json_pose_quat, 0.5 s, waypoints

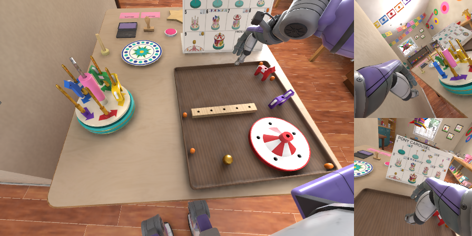R 535 -368 877, 14 23 -96, 89 -46 2, 45, tips 15 17 124, 21 77 125, 4 77 125, -12 78 122. L 518 362 909, 43 -24 -87, -76 42 -50, 10, tips 15 -34 125, 21 -60 126, 4 -59 125, -12 -60 122. Base. Head -18 59. Camera 174 -21 1205, 48 -16 -86, -31 -95 0
{"right": {"position": [0.535, -0.368, 0.877], "rotation": [0.062, -0.847, -0.515, -0.118], "gripper": 0.045, "thumb": [0.015, 0.017, 0.124], "index": [0.021, 0.077, 0.125], "middle": [0.004, 0.077, 0.125], "ring": [-0.012, 0.078, 0.122]}, "left": {"position": [0.518, 0.362, 0.909], "rotation": [0.130, -0.488, 0.834, -0.223], "gripper": 0.010, "thumb": [0.015, -0.034, 0.125], "index": [0.021, -0.060, 0.126], "middle": [0.004, -0.059, 0.125], "ring": [-0.012, -0.060, 0.122]}, "base": [0.000, 0.000, 0.000], "head": [-0.318, 1.036]}

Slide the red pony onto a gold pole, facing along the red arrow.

{"right": {"position": [0.528, -0.494, 0.852], "rotation": [0.030, -0.959, -0.252, -0.124]}, "left": {"thumb": [0.015, -0.034, 0.124], "middle": [0.004, -0.060, 0.125], "ring": [-0.012, -0.061, 0.122]}}
